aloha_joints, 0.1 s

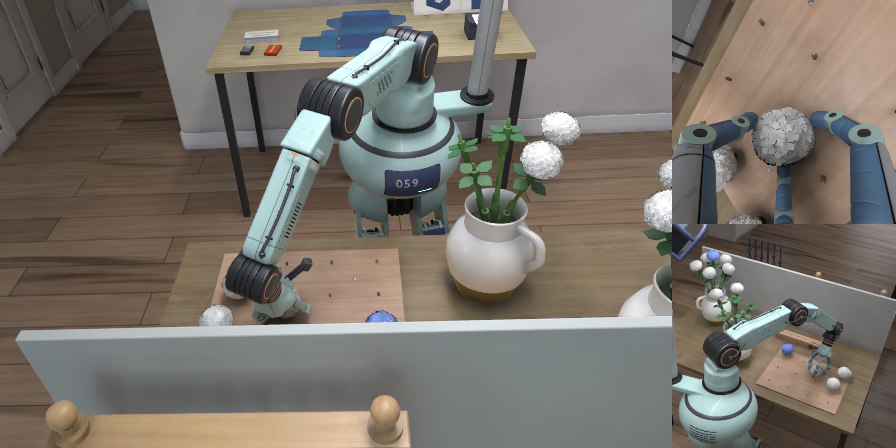R joints 36 72 53 -7 81 -32, 369 -358 36, -54 16 -83, 84 0 -54, 67, tips 0 -41 146, 37 21 147, -36 21 147. Torso joints 285. Base. Camera 1233 -304 930, -78 6 -63, 13 99 -6
[0.634, 1.260, 0.922, -0.125, 1.420, -0.551, 0.47, 0.000, -0.041, 0.146, 0.037, 0.021, 0.147, -0.036, 0.021, 0.147, 0.285, 0.000, 0.000, 0.000]

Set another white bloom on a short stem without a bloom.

[0.634, 1.261, 0.922, -0.124, 1.421, -0.551, 0.35, 0.000, -0.036, 0.146, 0.032, 0.019, 0.147, -0.032, 0.019, 0.147, 0.285, 0.000, 0.000, 0.000]
